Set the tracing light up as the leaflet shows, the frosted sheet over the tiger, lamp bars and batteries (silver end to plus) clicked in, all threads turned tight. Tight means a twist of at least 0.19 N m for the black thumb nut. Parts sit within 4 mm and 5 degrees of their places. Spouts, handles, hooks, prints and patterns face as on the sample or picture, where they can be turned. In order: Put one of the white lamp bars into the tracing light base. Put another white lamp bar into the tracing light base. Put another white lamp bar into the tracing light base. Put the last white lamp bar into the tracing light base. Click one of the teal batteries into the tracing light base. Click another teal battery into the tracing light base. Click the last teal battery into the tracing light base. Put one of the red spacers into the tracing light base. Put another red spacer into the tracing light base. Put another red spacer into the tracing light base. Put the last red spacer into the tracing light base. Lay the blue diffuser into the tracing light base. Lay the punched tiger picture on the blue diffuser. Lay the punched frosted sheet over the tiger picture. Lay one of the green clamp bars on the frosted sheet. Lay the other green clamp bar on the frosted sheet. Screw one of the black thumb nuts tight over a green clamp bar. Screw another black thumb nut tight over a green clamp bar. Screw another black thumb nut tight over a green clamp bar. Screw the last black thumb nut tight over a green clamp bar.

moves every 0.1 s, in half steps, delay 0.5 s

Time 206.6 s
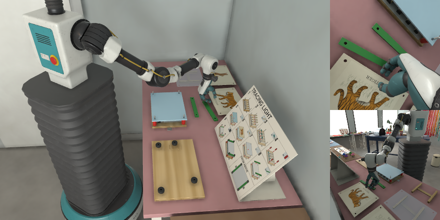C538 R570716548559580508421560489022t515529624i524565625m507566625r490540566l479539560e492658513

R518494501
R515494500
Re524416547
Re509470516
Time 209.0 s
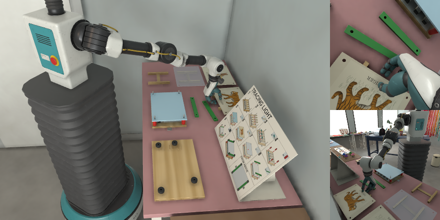C538 R578720550559580508421560489021t515529624i524565625m507564625r490540566l479539560e500635531

Re503488503
R494494496e504484505
Rm500502500 B500500501
R495494493
Rm501502500 B500500502
R496496491
B500500502
R496496491 B500500502
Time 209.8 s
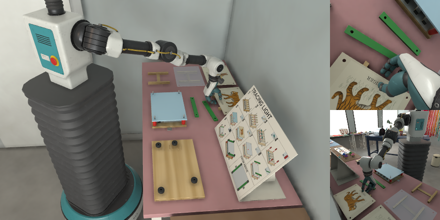C538 R578720550559580508421560489021t515529624i524565625m506565626r490540566l479539560e500633532

R494496492 B500500503
R496496491
R496496491502502499500 B500500502
R496494491 B500500502
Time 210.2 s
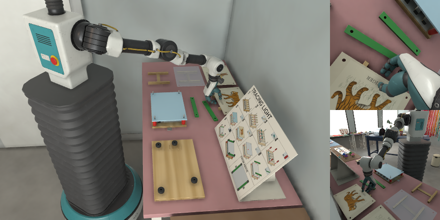C538 R578720550559580509421560488022t515529624i524565625m506566625r490540566l479539560e501632532

R496494491 B500500503
R497496493 B500500503
R497496493499502498500
R495496493 B500500502
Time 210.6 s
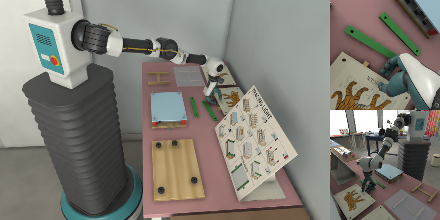C538 R578720550559580509421560488022t515529624i524565625m506565625r490540566l479539560e501631533

R496496495
R496496495500500500500 B500500502
R496496495
hold
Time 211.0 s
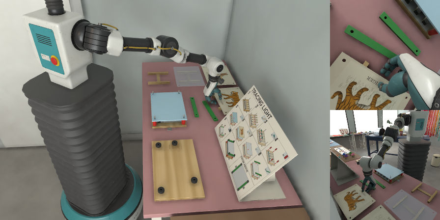C538 R578720550559580509421560488022t515529624i524565625m507566625r490540566l479539560e502629534

hold
hold
hold
hold
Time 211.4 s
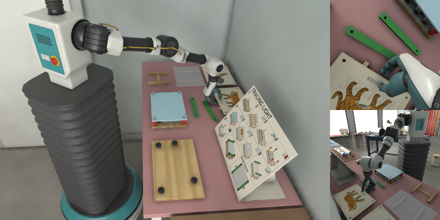C538 R578720550559580509421560488022t515529624i524565625m507565625r490540566l479539560e502628534

hold
R499496498
R501496497
R503498497499502498500
Re490550476
R497498499m499500500e489554472
R493496499m499501501e489550472
R491496499e489544474
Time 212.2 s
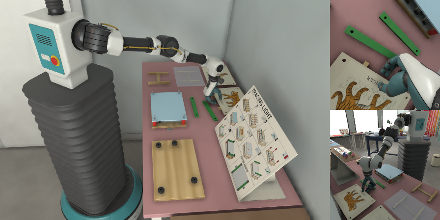C538 R578720550559580509421560488022t515529624i524565625m507566625r490540566l479539560e502629533

R489496500m500501501
R489496500500498500500
hold
hold
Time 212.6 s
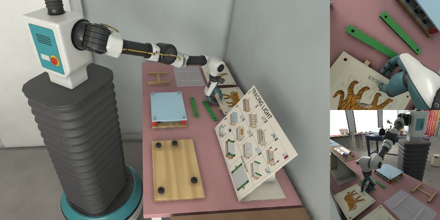C538 R579720550559580508421560489022t515529624i524565625m506565625r490540566l479539560e499640528

Rm501502500
hold
hold
Rm500502500
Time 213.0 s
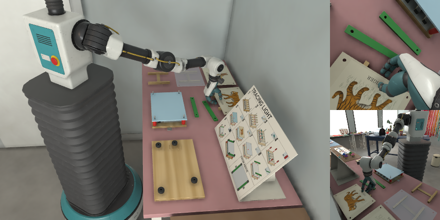C538 R578720550559580508421560489021t515529624i524565625m506564626r490540566l479539560e498645526

R494496496
R495496489 B500500502
R499496481499502498500 B500500505
R500496470499504498500m500503501 B501501509
R503496460502506499500 B501501513
R504496451500508500500m500502501 B502501516
R503496445500508500500 B502501518
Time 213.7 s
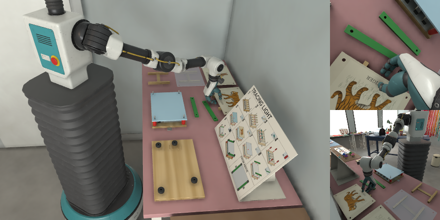C538 R578720550559580509421560488021t515529624i524565625m506565625r490540566l479539560e498646525

R505496439500508500500 B502501520
R507496434500508500500 B502501522
R508496430500510500500 B502501523
R508496430499510498500 B502501523
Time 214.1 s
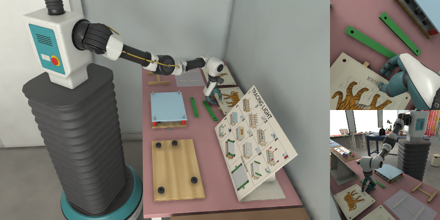C538 R578720550559580509421560488022t515529624i524565625m506565625r490540566l479539560e498650522

R507496432501510497500 B502501522
R506496437500510500500 B502501521
R507496443500508500500 B502501519
R505496450500506500500m500501500 B502501517
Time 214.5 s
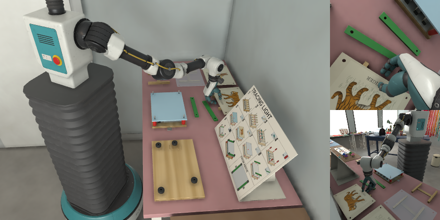C538 R578719550559580509421560488022t515529624i524565625m506566626r490540566l479539560e499653518

R503498460500506500500 B501501514
R502496469 B501501511
R501496480 B501500507
hold
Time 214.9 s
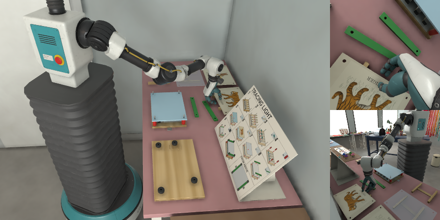C538 R578719549559580508421560489022t515529624i524565625m506566626r490540566l479539560e501654513

Rm501500500
hold
hold
hold
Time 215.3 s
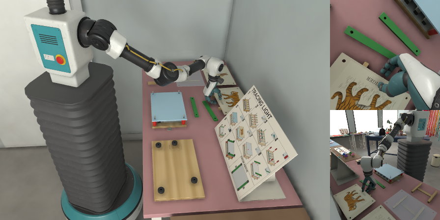C538 R578719550559580509421560488022t515529624i524565625m506566625r490540566l479539560e502654511

R500498500
R504498500m499500500
R510500502
R514500503
R516498502m500501501
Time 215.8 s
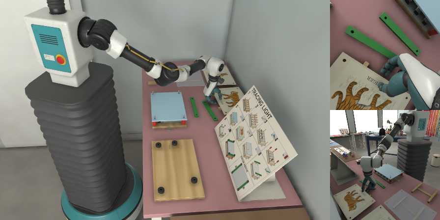C538 R578719550559580509421560488022t515529624i524565625m507566625r490540566l479539560e503654511

hold
hold
R497498499501500497500
hold
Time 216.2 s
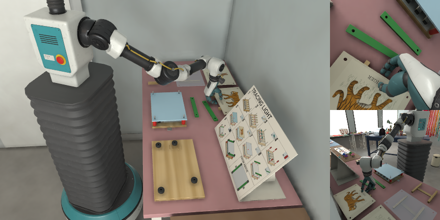C538 R579720550559580509421560488021t515529624i524565625m506565625r490540566l479539560e503653513

hold
hold
Rt500504500i500495500m500495500
hold
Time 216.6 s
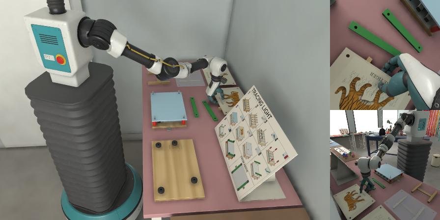C538 R582720550559580509420559488021t515529624i524565625m506564625r490540566l479539560e503651518

Rt500504500i500495500m500495500
Rt500504500i500495500m500495500
Ri500495500m500495500
Rt500504500i500495500m500494500
Rt500499500i500498500m500494500
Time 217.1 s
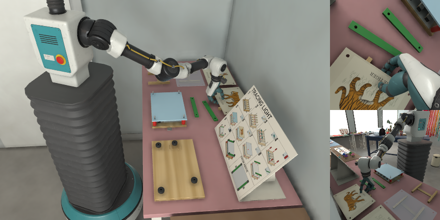C538 R582720550559580509421560488018t515530624i524563625m506562626r490540566l479539560e503651518

Rt500502499m500499499
Rt501507498i499497499m500499498r500500499l500500499
Rt501512496i499495498m500498497r500500497l500500497
Rt501512497i499494498m499496498l501500497
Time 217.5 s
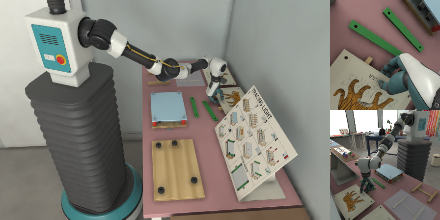C538 R582720550560580509421560488008t515534624i524558626m506556626r490540566l479539560e503652517

Rm499495498r500500497
Rr500500497l501501498
Rl501500498
Rr500500497l500500498
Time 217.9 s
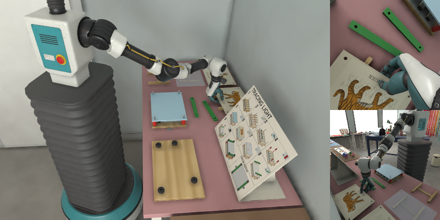C538 R582720550560580509421560488006t515535624i524556626m506555625r490540566l479539559e503652517

Rr500500497l500500498
hold
Rr500501497l500501498
R493494499
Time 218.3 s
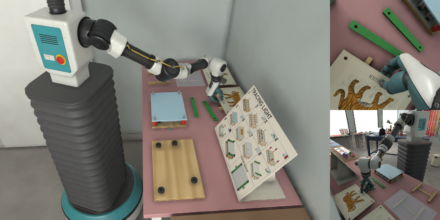C538 R582720550560580509421560488004t515536624i524556625m506554625r490540561l479540555e503652517

hold
Rr499501499l500501499
hold
hold
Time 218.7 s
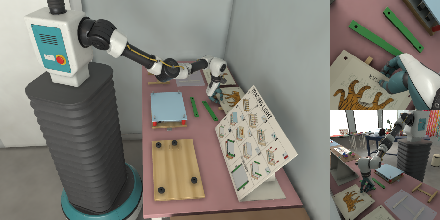C538 R582720550560580509421561488004t515536624i524556625m506554625r491540559l479540553e503652517

R497492497501502487500t501511497i498494498r500501499l500501499
R494488496504502472500t501511496
R491488495504500464500t501512496i498493497m500494497r500502499
R490486498506498463500m500494498
R491486499506500463500
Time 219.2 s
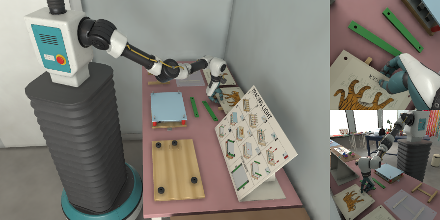C538 R582720550560580509421560488004t515536624i524556625m506554625r490542557l478541552e503652516

R494486500506500463500
R494486500506500463500
R494484500506498463500i500497499
R494480500506500463500
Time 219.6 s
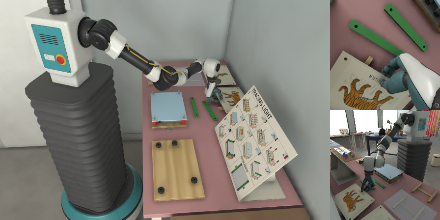C538 R582718550575565511436576490000t515539623i523553624m506553624r490543556l478542551e501656501

R496476500506500461500
R496470500506500461500
R496468500506500461500
R498464501506500463500
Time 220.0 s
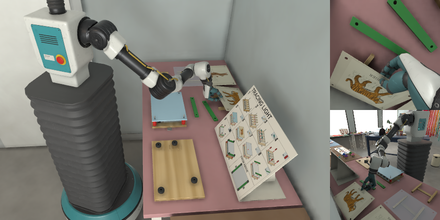C538 R581715550589544513457590494000t515539623i522552624m506552625r490543556l478542551e497659491

R498460501506500463500
R498458501506500461500
R496460502504500464500
R498462501503500475500
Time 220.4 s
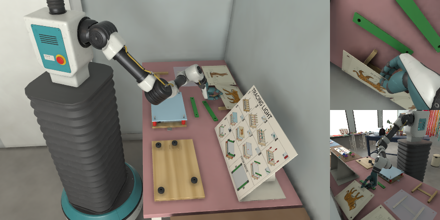C538 R581709550597519514481598497000t515539623i523552624m506551624r490543556l478542551e493662485

R498464501
R498474501
hold
hold
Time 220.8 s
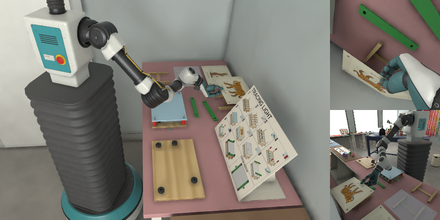C538 R581701550599494514505600501000t515539623i523552624m506551624r490543556l478542551e489664483

hold
hold
Rt500510497i500498500
R501498502
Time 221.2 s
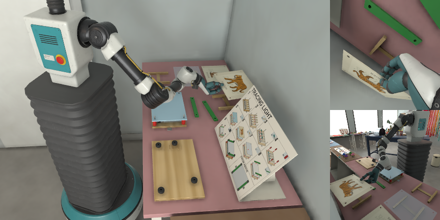C538 R581696550598490514510599502000t515539623i523552624m506551624r490543556l478542551e490662481

hold
hold
R499496503t500511496i499497499m500495498
hold
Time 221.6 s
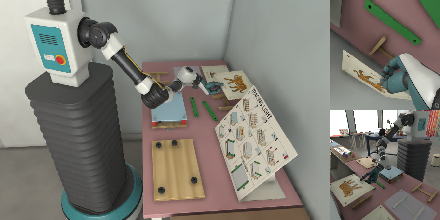C538 R581696550598490514510599502000t515539623i523552624m506551624r490543556l478542551e490662481

hold
R480496499498498501500
R462496496
R442496491497498503500
R431496490497498503500
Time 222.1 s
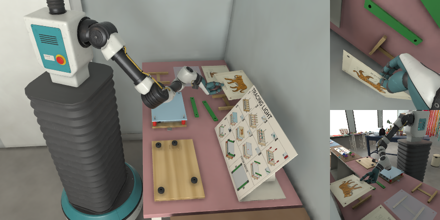C538 R582696550598490514510599502000t515539624i523552625m506551625r490543556l478542551e490663481

R416496489497496503500
R407496489497496503500
R400496487496496506500
R400496487495496504500
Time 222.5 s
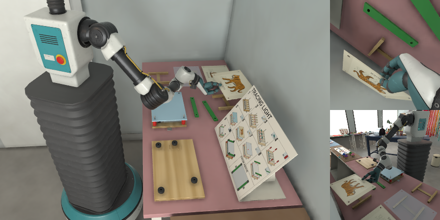C538 R576696549598491515509600501000t515539624i523552625m507551625r490543556l478542551e489662478

R400496487495496504500
R405496490495496504500
R416496491495496504500
R430498492
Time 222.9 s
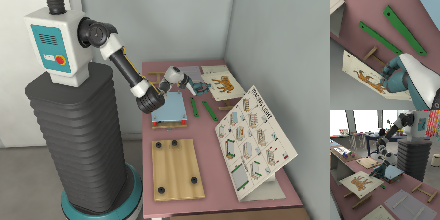C538 R558696547598494518506600499000t515539624i523552625m507551625r490543556l478542551e484662470

R457498496498498501500
hold
hold
hold
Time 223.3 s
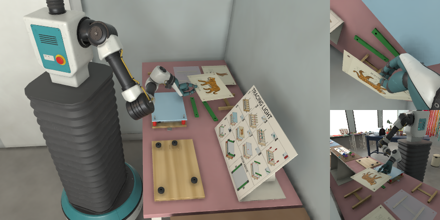C538 R542696545598498521503600496000t515539624i523552625m507551625r490543556l478542551e475666465

hold
R497498503
R498498505
hold
